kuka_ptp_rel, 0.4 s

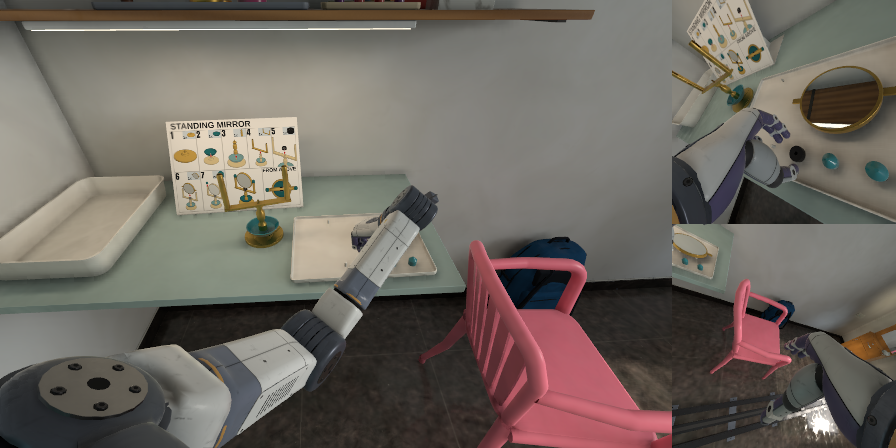R joints 80 73 -43 132 85 -95 46, 419 -269 304, 0 0 -100, 99 17 0, 96, tips 15 -12 123, 21 106 124, 4 106 125, -13 107 122, -28 104 102. L joints 44 5 -8 75 -30 -110 69, 644 319 51, 0 0 -100, -20 -98 0, 42, tips 15 -18 124, 24 -75 125, 6 -75 125, -10 -40 66, -21 -39 60. Torso joints 642. Base. Head 36 36. Camera 121 51 569, 65 47 -59, 59 -81 0

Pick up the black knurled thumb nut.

L: PTP_REL {A1 -0.97, A2 -0.66, A3 0.59, A4 -2.30, A5 -0.62, A6 1.79, A7 3.16}
L: GRIP(42.1)
